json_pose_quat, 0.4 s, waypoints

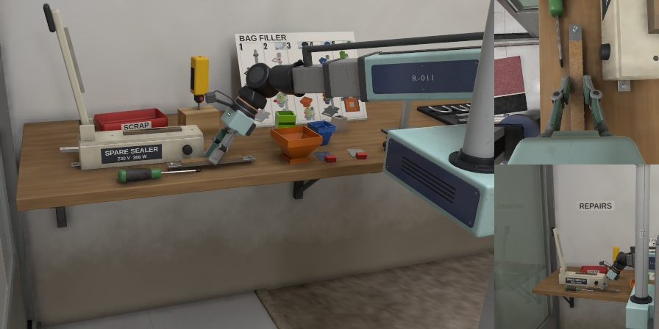R 532 465 791, 0 58 -82, 100 1 0, 23. Base. Camera -733 817 1296, 88 -31 -37, -32 -95 3
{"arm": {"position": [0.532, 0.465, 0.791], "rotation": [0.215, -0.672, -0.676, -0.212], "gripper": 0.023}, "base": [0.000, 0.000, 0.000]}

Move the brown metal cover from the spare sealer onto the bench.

{"arm": {"position": [0.532, 0.464, 0.781], "rotation": [0.213, -0.672, -0.676, -0.212], "gripper": 0.017}}
